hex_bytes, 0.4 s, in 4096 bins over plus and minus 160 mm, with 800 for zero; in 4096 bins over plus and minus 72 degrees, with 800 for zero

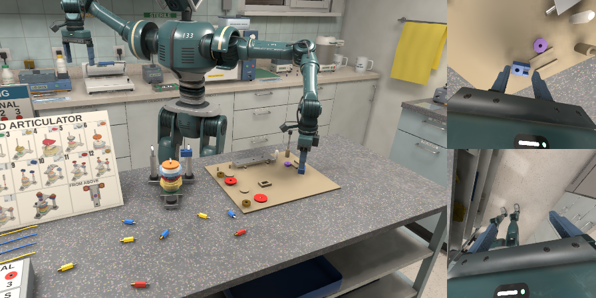R -578 259 1349, 0 100 0, -92 0 40, 110. L 314 551 1073, 1 100 2, 33 -2 95, 45. Base. Camera 600, 1 43 90, 100 -3 0

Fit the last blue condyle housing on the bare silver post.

8008008008008008000007F77F088B8067FD7F9964800800800
